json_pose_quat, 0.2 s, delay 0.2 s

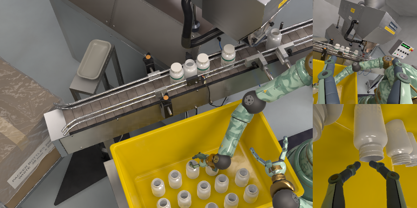R 520 -167 739, 48 -52 -71, 73 68 0, 13, tips 0 -12 96, 0 12 97. L 387 81 1297, -22 -97 -7, -90 18 40, 83, tips 0 50 96, 0 -49 97. Camera 786 518 2540, -11 -48 -87, -94 35 -8
{"right": {"position": [0.520, -0.167, 0.739], "rotation": [0.352, 0.367, 0.848, -0.153], "gripper": 0.013, "thumb": [0.000, -0.012, 0.096], "index": [0.000, 0.012, 0.097]}, "left": {"position": [0.387, 0.081, 1.297], "rotation": [0.609, 0.563, -0.466, 0.308], "gripper": 0.083, "thumb": [0.000, 0.050, 0.096], "index": [0.000, -0.049, 0.097]}}

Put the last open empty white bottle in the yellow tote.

{"right": {"position": [0.535, -0.137, 0.799], "rotation": [0.332, 0.400, 0.835, -0.180]}, "left": {"rotation": [0.608, 0.564, -0.466, 0.308]}}
